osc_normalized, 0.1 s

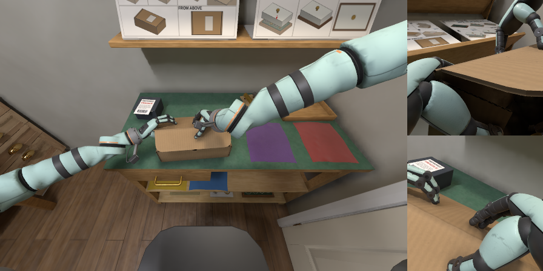R 471 26 170, 0 47 -88, 99 10 5, 54, tips 14 9 106, 18 72 107, 4 78 105. L 498 125 137, 32 -76 -57, -48 39 -78, 49, tips 13 -6 105, 18 -68 105, 3 -67 105. Base. Head 0 43. Camera 153 1 538, 62 0 -79, 0 -100 0

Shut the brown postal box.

[0.005, 0.002, -0.012, 0.003, -0.039, 0.001, -0.34, 0.000, 0.000, 0.000, 0.000, -0.010, 0.000, 0.001, -0.010, 0.000, 0.000, 0.000, 0.000, 0.000, 0.000, 0.000, -0.14, 0.000, 0.000, 0.000, 0.000, 0.000, 0.000, 0.000, 0.000, 0.000, 0.000, 0.000, 0.000, 0.000, 0.000]
